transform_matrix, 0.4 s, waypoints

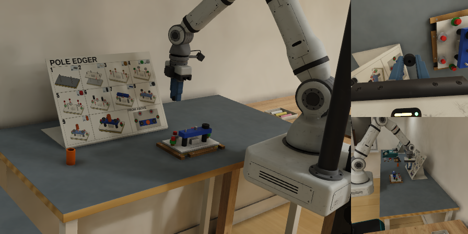R 552 103 139, 0 0 -100, -98 22 0, 24. Base. Camera -563 1262 614, 65 -68 -33, -70 -71 8
matrix: -0.220 -0.975 0.003 0.552 -0.975 0.220 -0.005 0.103 0.004 -0.004 -1.000 0.139; gripper: 0.024
base: 0.000 0.000 0.000

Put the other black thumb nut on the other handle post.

matrix: -0.152 -0.988 0.004 0.447 -0.988 0.152 -0.001 0.170 0.000 -0.004 -1.000 0.127; gripper: 0.000
